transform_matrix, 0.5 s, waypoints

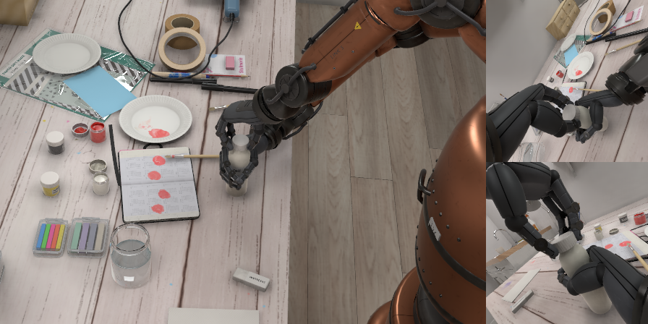R 543 -21 67, -8 98 -18, 100 8 0, 0, tips 13 35 101, 18 42 102, 5 37 100, -9 38 99. L 543 -63 126, -1 -2 -100, -92 39 0, 24, tips 11 -21 104, 18 -57 106, 3 -58 105, -10 -50 102. Camera 538 1021 1111, 0 -72 -69, -100 -6 6
right matrix: -0.016 0.997 -0.076 0.543 0.178 0.078 0.981 -0.021 0.984 0.002 -0.179 0.067; gripper: 0.000; thumb: 0.013 0.035 0.101; index: 0.018 0.042 0.102; middle: 0.005 0.037 0.100; ring: -0.009 0.038 0.099
left matrix: -0.388 -0.921 -0.007 0.543 -0.921 0.389 -0.017 -0.063 0.018 0.000 -1.000 0.126; gripper: 0.024; thumb: 0.011 -0.021 0.104; index: 0.018 -0.057 0.106; middle: 0.003 -0.058 0.105; ring: -0.010 -0.050 0.102

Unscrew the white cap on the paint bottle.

right matrix: -0.005 0.997 -0.078 0.544 0.178 0.078 0.981 -0.021 0.984 -0.009 -0.178 0.063; thumb: 0.012 0.057 0.090; index: 0.016 0.025 0.093; middle: 0.004 0.035 0.099; ring: -0.009 0.034 0.097
left matrix: 0.541 -0.841 -0.004 0.544 -0.841 -0.541 -0.006 -0.064 0.003 0.006 -1.000 0.123; gripper: 0.009; thumb: 0.016 -0.037 0.100; index: 0.017 -0.046 0.103; middle: 0.004 -0.050 0.103; ring: -0.010 -0.051 0.102
